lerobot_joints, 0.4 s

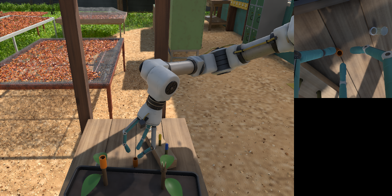R joints 42 46 -45 97 -133 83 -89, 593 -242 838, 32 -3 -95, 52 -83 20, 36, tips 0 -24 199, 21 12 199, -21 12 200. Torso joints 404. Base. Camera 595 392 1390, -6 -88 -47, -100 7 0
{"j1.pos": 41.8, "j2.pos": 46.4, "j3.pos": -44.8, "j4.pos": 96.9, "j5.pos": -133.3, "j6.pos": 83.5, "j7.pos": -88.9, "grip.pos": 21, "thumb_x.pos": 0.0, "thumb_y.pos": -24.4, "thumb_z.pos": 199.0, "index_x.pos": 21.4, "index_y.pos": 12.0, "index_z.pos": 199.3, "middle_x.pos": -21.4, "middle_y.pos": 12.3, "middle_z.pos": 199.6, "t1.pos": 404.2, "forward.pos": 0.0, "left.pos": 0.0, "turn_left.pos": 0.0}

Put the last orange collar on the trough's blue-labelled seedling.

{"j1.pos": 40.5, "j2.pos": 46.2, "j3.pos": -45.2, "j4.pos": 96.2, "j5.pos": -134.4, "j6.pos": 81.6, "j7.pos": -88.2, "grip.pos": 21, "thumb_x.pos": 0.0, "thumb_y.pos": -24.5, "thumb_z.pos": 198.9, "index_x.pos": 21.2, "index_y.pos": 11.7, "index_z.pos": 199.2, "middle_x.pos": -21.3, "middle_y.pos": 12.0, "middle_z.pos": 199.5, "t1.pos": 404.3, "forward.pos": -0.1, "left.pos": 0.1, "turn_left.pos": 0.0}
